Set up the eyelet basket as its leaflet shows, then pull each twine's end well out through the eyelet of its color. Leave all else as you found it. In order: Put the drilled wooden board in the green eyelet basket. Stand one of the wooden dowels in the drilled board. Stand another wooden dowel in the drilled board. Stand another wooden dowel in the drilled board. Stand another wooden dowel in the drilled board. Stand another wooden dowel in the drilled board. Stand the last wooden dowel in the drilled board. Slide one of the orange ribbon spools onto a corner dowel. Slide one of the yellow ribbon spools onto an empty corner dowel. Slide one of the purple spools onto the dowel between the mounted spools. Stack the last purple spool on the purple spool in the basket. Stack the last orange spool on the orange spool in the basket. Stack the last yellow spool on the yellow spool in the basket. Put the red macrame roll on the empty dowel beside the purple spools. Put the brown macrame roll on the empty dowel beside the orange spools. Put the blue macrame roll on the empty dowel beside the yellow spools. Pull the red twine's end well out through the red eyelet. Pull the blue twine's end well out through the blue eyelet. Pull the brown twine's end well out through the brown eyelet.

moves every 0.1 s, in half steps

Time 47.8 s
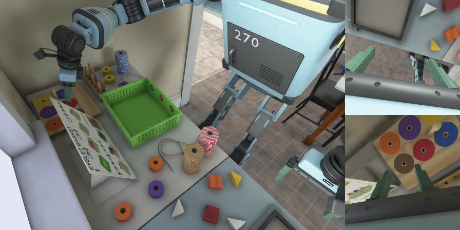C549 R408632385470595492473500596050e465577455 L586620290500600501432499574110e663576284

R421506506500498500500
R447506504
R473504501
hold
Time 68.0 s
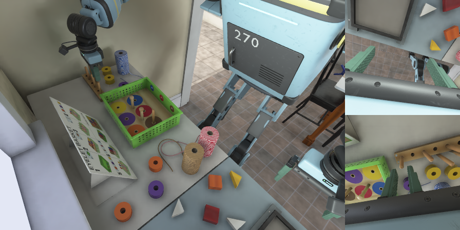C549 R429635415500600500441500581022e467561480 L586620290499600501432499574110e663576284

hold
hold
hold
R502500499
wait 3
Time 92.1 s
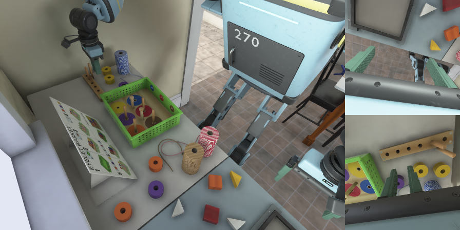C549 R426635429500600500441500581022e470559487 L586620290499600501432499574110e663575284

R440502578
R439500576
R443500574
R457500560
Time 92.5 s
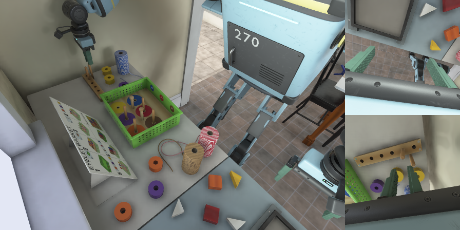C549 R413635445500600500442500581022e472558490 L586620290499600501432499574110e663575284

R471500539
R484500518
R496500505
hold
hold
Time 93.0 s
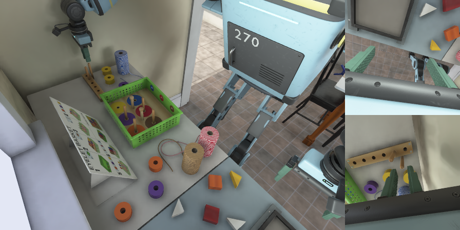C549 R410635449500600500441500581022e472558490 L586620290500600501432499574110e663575284

R500514500
R499528498e495502491
R501538497
R499540498
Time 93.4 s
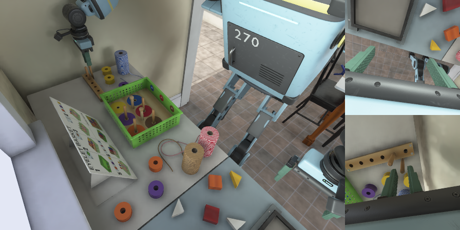C549 R410641449500600500442500581022e471559489 L586620290500600501432499574110e663575284

R500538500
R501530502
R500516500
hold
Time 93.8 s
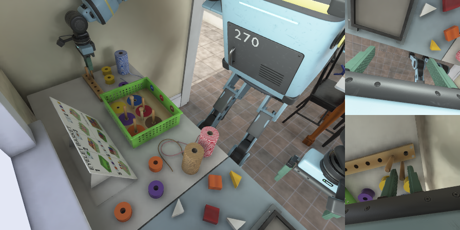C549 R410646449500600500441500581022e471562487 L586620290500600501432499574110e663575284

R500500500
R500500500500500500478
hold
R500500500
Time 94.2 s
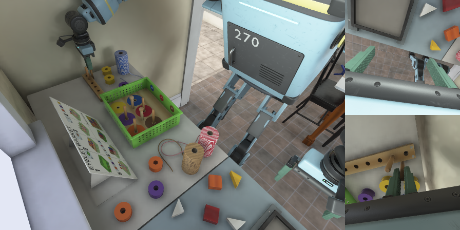C549 R410646449500600500441500581009e471562487 L586620290500600501432499574110e663575284

hold
R500498500
R500482500
R500460500
R503436501
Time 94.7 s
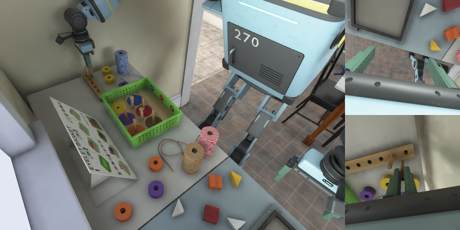C549 R410642449500600500441500581009e471560488 L586620290500600501432499574110e663575284

R503418501
R505408497
R511408492
R537436476
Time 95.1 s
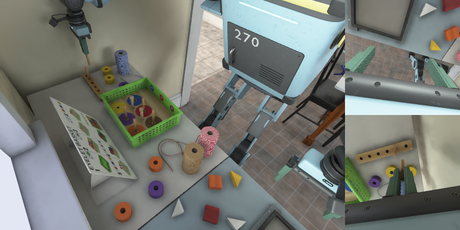C549 R412623448499600500442500581009e473554493 L586620290500600501432499574110e663575284

R563472457
R575494446
R582506442
R584510441
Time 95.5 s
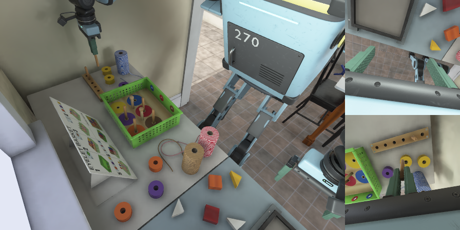C549 R427620437499600500442500581009e475553496 L586620290500600501432499574110e663575284

R582510442
R582508442
R582510442e490502485
R584510441
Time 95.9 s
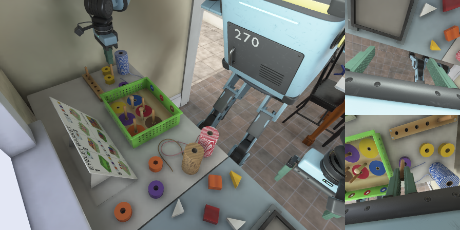C549 R446622424500600500442500581009e474554494 L586620290500600501432499574110e663575284

R581508440
R580516443
R574522448
R556522461
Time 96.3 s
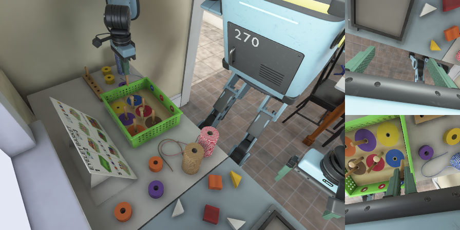C549 R463625411500600500442500581009e470558487 L586620290500600501432499574110e663575284

R538520473
R518512488
R505504497
hold
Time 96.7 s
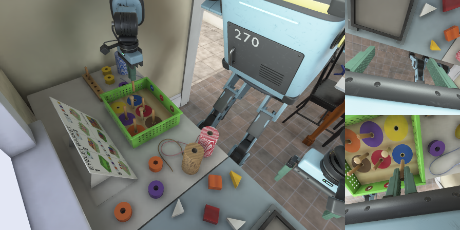C549 R468628408500600500442500581009e469560484 L586620290500600501432499574110e663575284

hold
R500514500
R500530500
R500544500
R499548498e498510492
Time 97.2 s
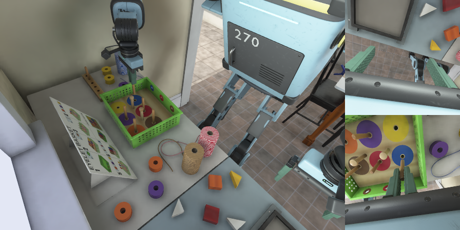C549 R468634408500600500441500581009e469562483 L586620290500600501432499574110e663575284

R499542498
R499530498
R501524502
R500518500
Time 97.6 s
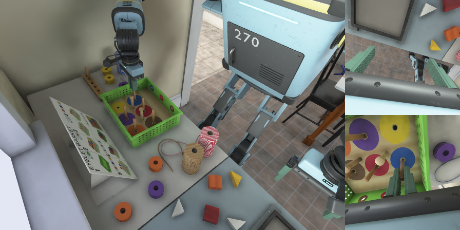C549 R468641408500600500441500581009e469564482 L586620290500600501432499574110e663575284

R500518500
R500520500
R500524500
R500526500
